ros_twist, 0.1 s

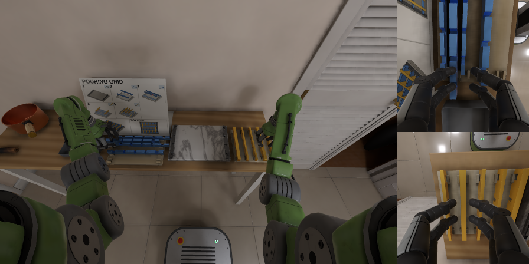R 529 -324 68, 1 -1 -100, 0 100 -1, 22, tips 18 -19 146, 18 19 146, -18 19 146, -18 -19 147. L 537 446 43, 0 -22 -98, -100 1 0, 26, tips 18 21 147, 18 -20 146, -18 -21 146, -18 21 147. Base. Camera 108 1 712, 60 1 -80, 1 -100 0

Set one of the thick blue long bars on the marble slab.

right_twist: {linear: {x: 0.000, y: 0.000, z: 0.000}, angular: {x: 0.00, y: 0.00, z: 0.00}}
right_gripper: {position: 0.022}
right_thumb: {thumb_x: 0.000, thumb_y: 0.000, thumb_z: 0.000}
right_index: {index_x: 0.000, index_y: 0.000, index_z: 0.000}
right_middle: {middle_x: 0.000, middle_y: 0.000, middle_z: 0.000}
right_ring: {ring_x: 0.000, ring_y: 0.000, ring_z: 0.000}
left_twist: {linear: {x: 0.003, y: 0.043, z: 0.007}, angular: {x: 0.00, y: 0.00, z: 0.00}}
left_gripper: {position: 0.027}
left_thumb: {thumb_x: 0.000, thumb_y: 0.000, thumb_z: 0.000}
left_index: {index_x: 0.000, index_y: 0.000, index_z: 0.000}
left_middle: {middle_x: 0.000, middle_y: 0.000, middle_z: 0.000}
left_ring: {ring_x: 0.000, ring_y: 0.000, ring_z: 0.000}
cmd_vel: {linear: {x: 0.000, y: 0.000}, angular: {z: 0.00}}
